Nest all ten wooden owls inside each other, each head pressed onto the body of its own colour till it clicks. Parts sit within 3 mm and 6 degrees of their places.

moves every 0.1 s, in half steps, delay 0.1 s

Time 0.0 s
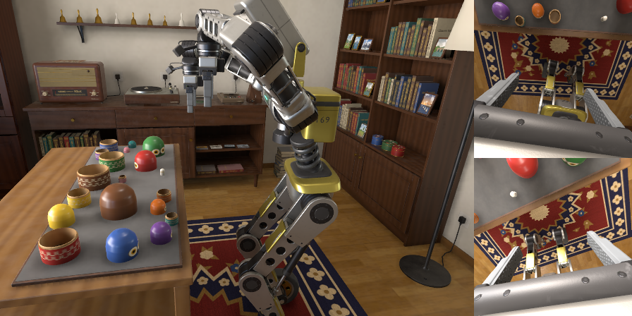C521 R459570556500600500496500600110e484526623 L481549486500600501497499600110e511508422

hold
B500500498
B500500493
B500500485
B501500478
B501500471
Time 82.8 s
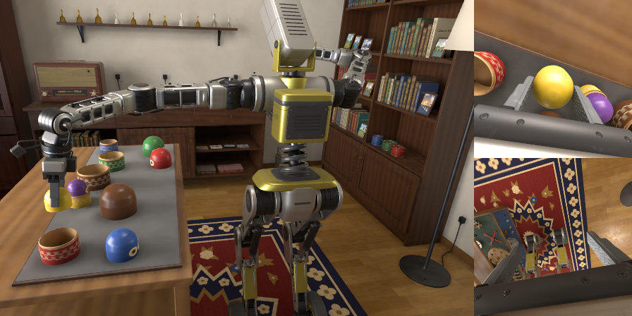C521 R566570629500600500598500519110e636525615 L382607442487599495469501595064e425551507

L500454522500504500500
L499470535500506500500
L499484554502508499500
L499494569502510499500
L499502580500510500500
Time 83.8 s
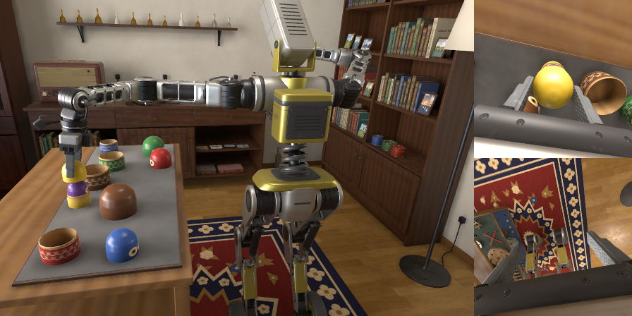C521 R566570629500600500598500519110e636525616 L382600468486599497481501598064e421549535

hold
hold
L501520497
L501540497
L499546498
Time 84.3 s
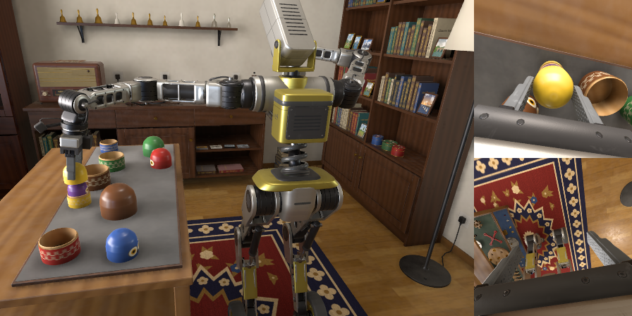C521 R566570630500600500598500519110e636525615 L382604468486599498481500598064e421549535

L500544500
L500534500
L500524500
L500518500
L500516500
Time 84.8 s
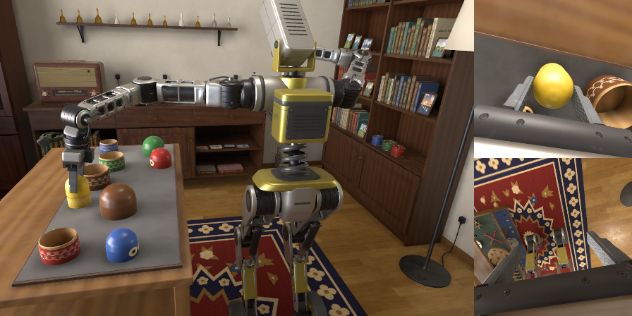C521 R566570629500600500598500519110e636525616 L382613468486599498481500598064e421549534

L500512500
hold
hold
L500508500499500498510
L500502500499500498505
L497488499500500500500
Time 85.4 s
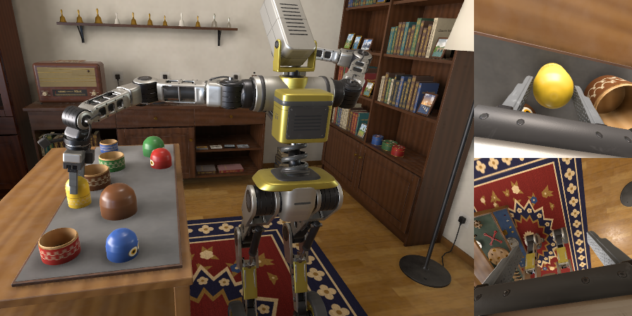C521 R566570630500600500598500519110e636525616 L382614468486599497481500598074e421549534

L500476500
L500482500
L500494500500500500483
hold
L500504500
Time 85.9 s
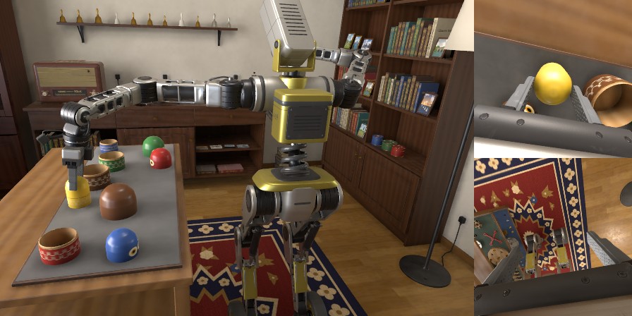C521 R566570629500600500598500519110e636525616 L382611468486599497481500598062e421549535

L500508500
L500512500
L500520500
L500526500
hold
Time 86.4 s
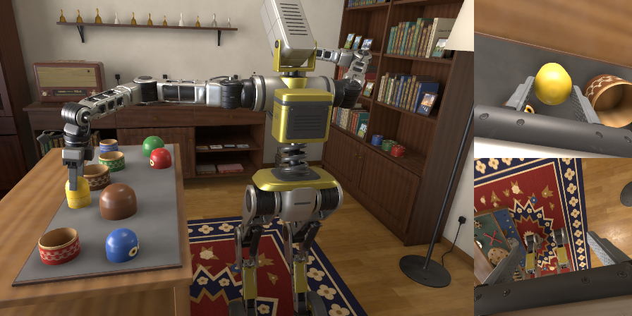C521 R567570630500600500598500519110e636525616 L382611468486599497481501598061e421549535

hold
hold
L500520500501500497510
L500518500501500497508
hold
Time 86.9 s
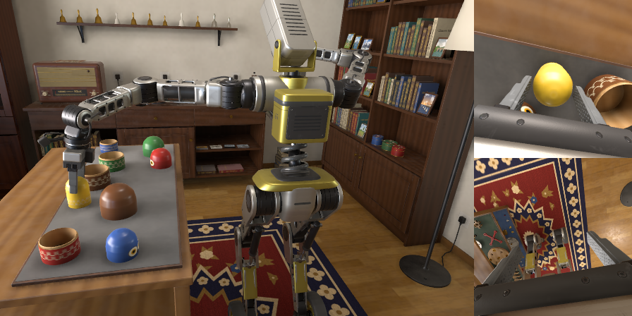C521 R566570629500600500598500519110e636526616 L382614468486599498482500598071e421549534

L502498499
L500500500500500500483
hold
hold
hold
L498482501
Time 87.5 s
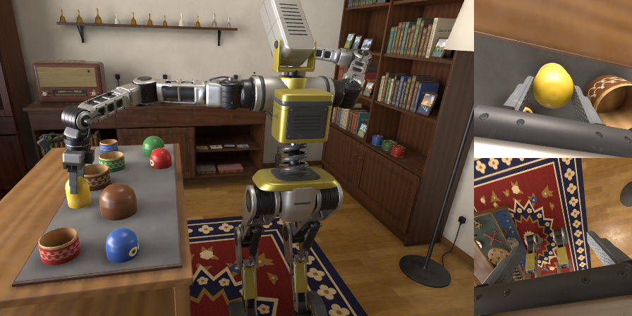C521 R566570630500600500598500519110e636525615 L382614468486599498481500598064e421549534

L498458505
L498438516
L495426530
L492430550
L487442567
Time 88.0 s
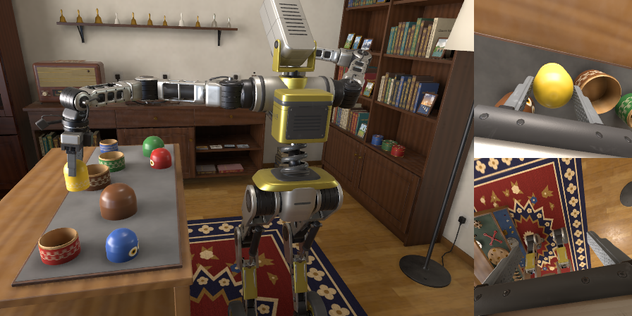C521 R566570629500600500598500519110e636525615 L381599473486599497481500598064e422549538

L486456580
L484472590
L482486597
L482494602
L482502602
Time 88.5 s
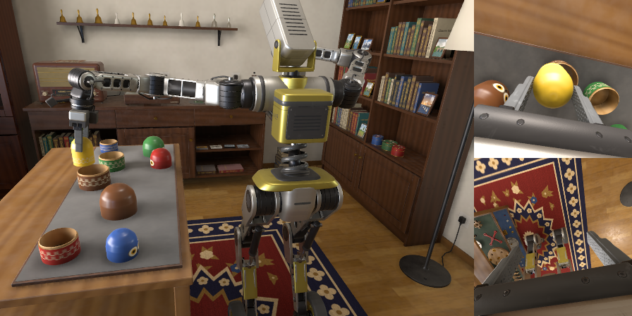C521 R566570629500600500598500519110e636525615 L377590498486599497482500598064e425548555

L482508602
L482510603500500500500
L480510604
L480510604
L482510603
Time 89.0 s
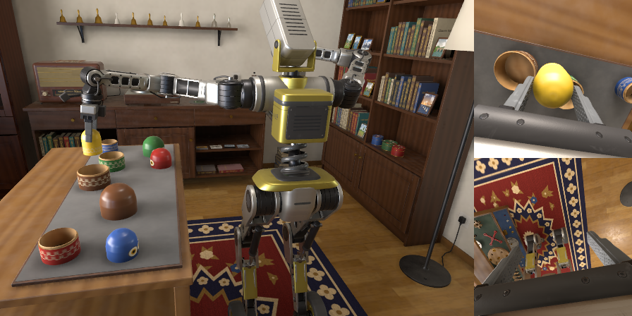C521 R566570630500600500598500519110e636525615 L371593526486599497481500598064e433550572

L482510602
L480510602
L480512602
L482510603
L482510603
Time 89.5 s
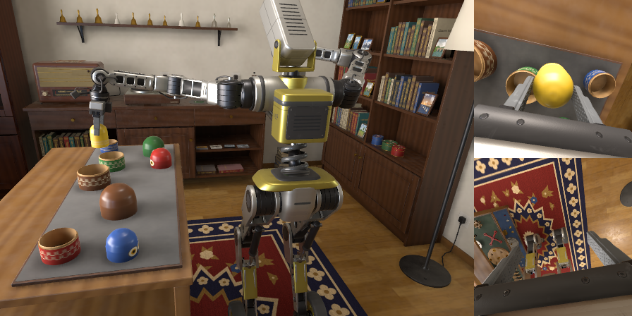C521 R566570629500600500598500519110e636525615 L366596555487599497481501598064e440552581

L482510602
L481510600
L482510593
L486512570
L492514546
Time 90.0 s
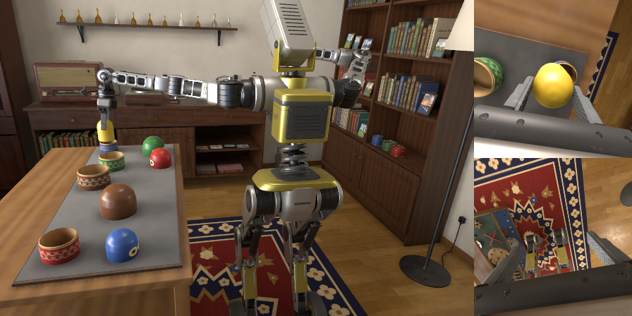C521 R566570630500600500598500519110e636525616 L361599582487599497481501598064e441552582

L495508521
L498502505
hold
hold
hold
L500508500
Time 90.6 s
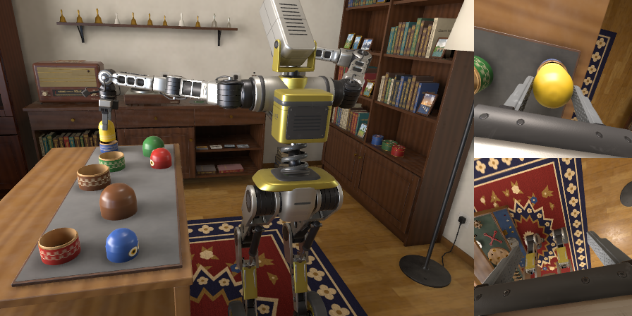C521 R566570629500600500598500519110e636525616 L361601586486599497481500598064e440553580

L501516502e501500502
L501520502
L500522500
L499526498
L500528500
